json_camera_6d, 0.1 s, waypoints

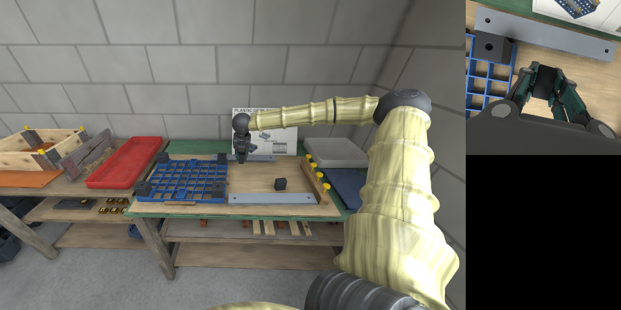R 46 0 882, 3 57 82, 99 6 -8, 27. Base. Head -31 35. Camera 627, 0 -82 -57
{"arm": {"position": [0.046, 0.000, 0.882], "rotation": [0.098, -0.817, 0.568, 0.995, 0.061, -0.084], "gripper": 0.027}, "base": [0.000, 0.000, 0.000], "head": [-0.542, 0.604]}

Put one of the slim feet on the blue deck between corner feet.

{"arm": {"position": [-0.014, -0.033, 0.872], "rotation": [0.102, -0.822, 0.560, 0.994, 0.066, -0.084], "gripper": 0.019}, "base": [0.000, 0.000, 0.000], "head": [-0.525, 0.606]}
